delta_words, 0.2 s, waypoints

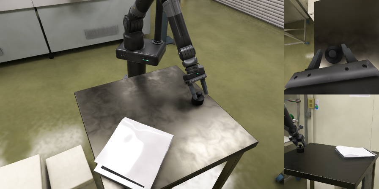R 304 666 759, 33 75 -57, -86 -1 -51, 65. Camera 1534, 0 66 75, 100 -1 0

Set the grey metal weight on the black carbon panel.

R down 1 close 42
